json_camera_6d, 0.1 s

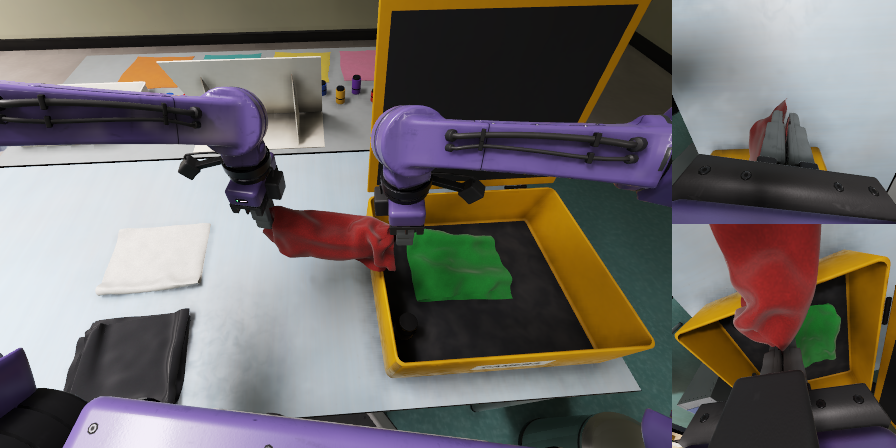R 121 20 525, 16 58 80, 9 -81 57, 6. L -129 -10 547, 0 58 81, 16 -80 57, 7. Base. Head 6 54. Camera 643, 0 -58 -81
{"right": {"position": [0.121, 0.020, 0.525], "rotation": [-0.982, 0.020, 0.188, 0.093, -0.813, 0.574], "gripper": 0.006}, "left": {"position": [-0.129, -0.010, 0.547], "rotation": [-0.987, -0.126, 0.095, 0.158, -0.804, 0.574], "gripper": 0.007}, "base": [0.000, 0.000, 0.000], "head": [0.100, 0.950]}

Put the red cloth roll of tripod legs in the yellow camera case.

{"right": {"position": [0.120, 0.020, 0.524], "rotation": [-0.982, 0.019, 0.188, 0.094, -0.814, 0.574], "gripper": 0.005}, "left": {"position": [-0.129, -0.010, 0.547], "rotation": [-0.987, -0.126, 0.096, 0.158, -0.804, 0.573], "gripper": 0.005}, "base": [0.000, 0.000, -0.015], "head": [0.100, 0.951]}
